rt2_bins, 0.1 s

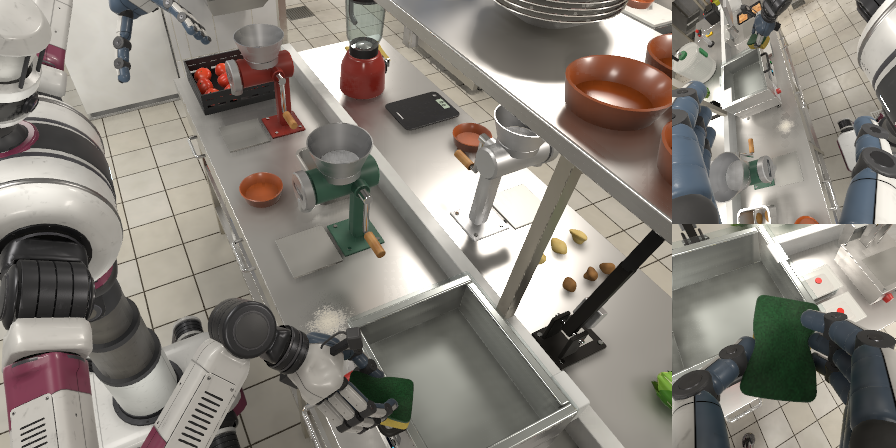R 432 -514 322, 65 -40 -64, -42 -90 13, 47, tips 0 -34 146, 23 24 146, 0 30 147, -23 29 147. L 306 45 615, 5 -82 -58, -87 25 -43, 126, tips 0 76 145, 23 -74 147, 0 -74 147, -23 -74 147. Camera 248 -773 1020, 29 62 -73, 91 -42 0

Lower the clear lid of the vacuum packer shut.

1 128 128 128 128 128 128 190 128 128 128 128 128 128 128 128 128 128 128 128 128 128 128 128 128 128 0 128 128 128 128 128 128 128 128 128 128 128 128
